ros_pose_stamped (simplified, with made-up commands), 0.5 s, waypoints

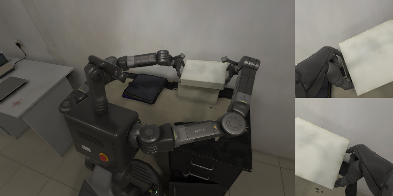R 655 -442 230, 10 27 -96, 99 7 12, 70, tips 13 -9 123, 16 108 123, 7 44 74, -10 40 66, -21 39 59. L 641 -175 216, 15 -34 -93, -99 -9 -13, 64, tips 15 7 123, 15 -100 125, 6 -43 74, -10 -40 66, -22 -39 60. Base. Camera -233 -434 870, 61 38 -70, 45 -89 -10
right_pose: {position: {x: 0.6546, y: -0.4416, z: 0.2297}, orientation: {x: -0.667, y: -0.731, z: -0.132, w: 0.055}}
right_gripper: {position: 0.0696}
right_thumb: {thumb_x: 0.0131, thumb_y: -0.0087, thumb_z: 0.1230}
right_index: {index_x: 0.0156, index_y: 0.1080, index_z: 0.1228}
right_middle: {middle_x: 0.0066, middle_y: 0.0438, middle_z: 0.0738}
right_ring: {ring_x: -0.0101, ring_y: 0.0404, ring_z: 0.0659}
right_little: {little_x: -0.0211, little_y: 0.0393, little_z: 0.0593}
left_pose: {position: {x: 0.6413, y: -0.1749, z: 0.2163}, orientation: {x: 0.716, y: -0.672, z: 0.175, w: 0.076}}
left_gripper: {position: 0.0638}
left_thumb: {thumb_x: 0.0151, thumb_y: 0.0074, thumb_z: 0.1231}
left_index: {index_x: 0.0154, index_y: -0.0996, index_z: 0.1253}
left_middle: {middle_x: 0.0063, middle_y: -0.0431, middle_z: 0.0741}
left_ring: {ring_x: -0.0102, ring_y: -0.0401, ring_z: 0.0659}
left_little: {little_x: -0.0216, little_y: -0.0388, little_z: 0.0597}
base: {forward: 0.0000, left: 0.0000, turn_left: 0.000}

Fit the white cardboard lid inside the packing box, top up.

right_pose: {position: {x: 0.6565, y: -0.4374, z: 0.2297}, orientation: {x: -0.666, y: -0.732, z: -0.132, w: 0.056}}
right_gripper: {position: 0.0695}
right_thumb: {thumb_x: 0.0179, thumb_y: -0.0081, thumb_z: 0.1230}
right_index: {index_x: 0.0173, index_y: 0.1119, index_z: 0.1204}
right_middle: {middle_x: 0.0066, middle_y: 0.0439, middle_z: 0.0731}
right_ring: {ring_x: -0.0102, ring_y: 0.0405, ring_z: 0.0655}
right_little: {little_x: -0.0207, little_y: 0.0393, little_z: 0.0592}
left_pose: {position: {x: 0.6409, y: -0.1765, z: 0.2162}, orientation: {x: 0.714, y: -0.673, z: 0.176, w: 0.078}}
left_gripper: {position: 0.0645}
left_thumb: {thumb_x: 0.0186, thumb_y: 0.0080, thumb_z: 0.1229}
left_index: {index_x: 0.0174, index_y: -0.0986, index_z: 0.1252}
left_middle: {middle_x: 0.0063, middle_y: -0.0431, middle_z: 0.0742}
left_ring: {ring_x: -0.0103, ring_y: -0.0400, ring_z: 0.0658}
left_little: {little_x: -0.0208, little_y: -0.0391, little_z: 0.0590}
base: {forward: 0.0081, left: 0.0074, turn_left: 0.004}
